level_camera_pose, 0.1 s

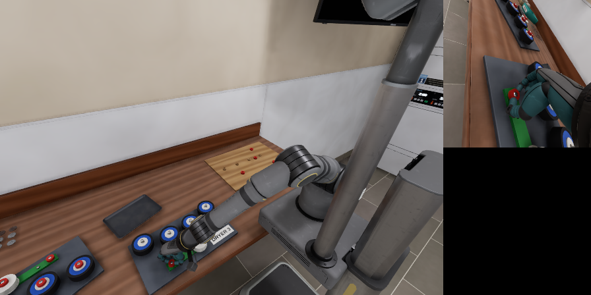R -148 693 396, -1 100 0, -98 -1 19, 9, tips 14 24 91, 15 52 91, 5 38 54. Base. Camera 1540, 1 51 86, 100 -3 0
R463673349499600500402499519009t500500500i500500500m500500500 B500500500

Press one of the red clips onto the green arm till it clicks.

R463676349500600500402500519000t503525485i506475481m500500499
